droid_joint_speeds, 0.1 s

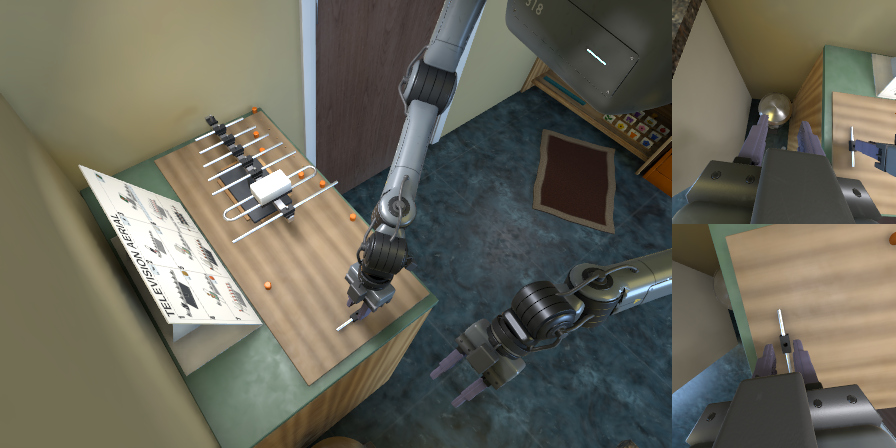R joints 15 -6 -51 64 -3 -69 42, 417 84 70, 20 5 -98, 21 -98 0, 27. L joints -34 18 -2 123 4 -51 23, 371 317 207, 63 11 -77, 17 -99 0, 44. Torso joints 653. Base. Camera 642 371 967, -25 -48 -84, -91 42 4

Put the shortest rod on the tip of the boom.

[0.07, -0.10, -0.03, -0.44, 0.04, 0.32, -0.01, 0.71, 0.00, 0.00, 0.00, 0.00, 0.00, 0.00, 0.00, 0.54, 0.000, 0.000, 0.000, 0.00]
